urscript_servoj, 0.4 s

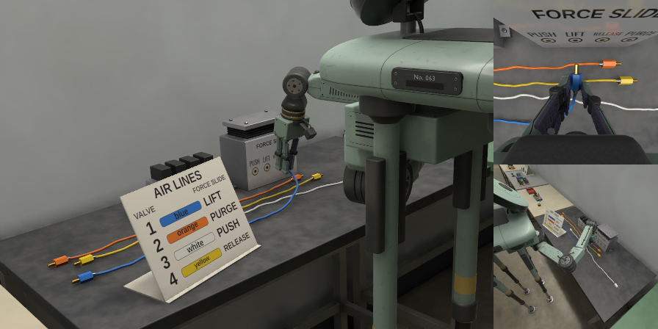R joints 81 101 -75 113 98 -87 35, 682 -167 80, 24 0 -97, -1 -100 0, 18. Torso joints 618. Base. Camera -536 954 593, 75 -60 -29, -64 -77 -7
servoj([1.4162, 1.7666, -1.3140, 1.9802, 1.7172, -1.5255, 0.6097])
rq_move(216)
set_torso([0.618])
set_base([0.000, 0.000, 0.0000])

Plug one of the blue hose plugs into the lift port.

servoj([1.3631, 1.7628, -1.3471, 1.9163, 1.7234, -1.5493, 0.5780])
rq_move(255)
